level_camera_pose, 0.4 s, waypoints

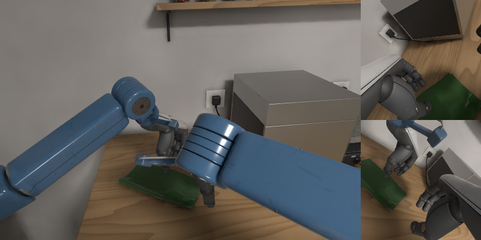R 66 405 416, 7 99 14, 25 -15 96, 41, tips 21 35 177, 30 97 178, 5 97 178, -18 98 173, -39 101 155. L -38 449 584, -3 100 -4, -55 -5 -83, 41, tips 21 -35 176, 30 -98 178, 6 -97 178, -18 -98 172, -40 -101 155. Camera 521, -1 46 89, 100 3 0
R516601354507599514525485596041t500500500i500500500m500500500r500500500l500500500 L490612396497600496445495417041t500500500i500500500m500500500r500500500l500500500

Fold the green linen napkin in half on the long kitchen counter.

R516601354507599514525485596040i500499500 L478596397501600503447503415041i500501500
